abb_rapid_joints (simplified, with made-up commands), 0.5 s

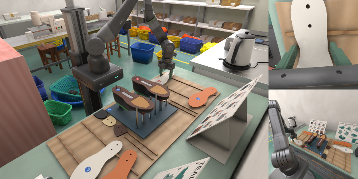R joints -53 53 94 1 33 140, 391 337 27, -1 0 -100, 100 5 -1, 68. Torso joints 505. Base. Camera 997 -575 650, -59 58 -56, 71 70 -3
MoveAbsJ [-53.3,53.4,94.0,0.5,32.7,140.0], v10, fine, tool0;
g_MoveTo 68.5;
Set_torso [505.2];
Set_base [0.0,0.0,0.0];

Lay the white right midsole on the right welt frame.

MoveAbsJ [-53.4,53.5,94.0,0.3,32.5,140.2], v10, fine, tool0;
g_MoveTo 59.6;
Set_base [-0.1,0.1,0.0];
